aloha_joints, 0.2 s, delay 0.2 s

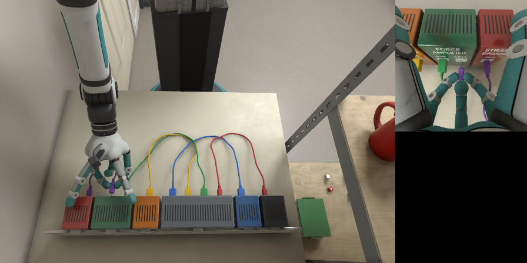R joints 42 65 104 -41 -35 155, 567 -327 65, 68 -10 -72, -67 -49 -56, 89, tips 0 -124 123, 112 -36 129, 9 9 145, 13 -17 93, -10 -5 145. Torso joints 897. Base. Camera 768 -174 756, -41 13 -90, 19 98 6
[0.734, 1.137, 1.819, -0.723, -0.618, 2.698, 0.57, 0.000, -0.124, 0.123, 0.112, -0.036, 0.129, 0.009, 0.009, 0.145, 0.013, -0.017, 0.093, -0.010, -0.005, 0.145, 0.897, 0.000, 0.000, 0.000]

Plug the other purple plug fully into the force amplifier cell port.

[0.717, 1.144, 1.784, -0.729, -0.596, 2.726, 0.47, 0.000, -0.124, 0.122, 0.112, -0.036, 0.129, -0.001, 0.000, 0.137, 0.013, -0.017, 0.093, 0.001, 0.002, 0.138, 0.897, 0.000, 0.000, 0.000]
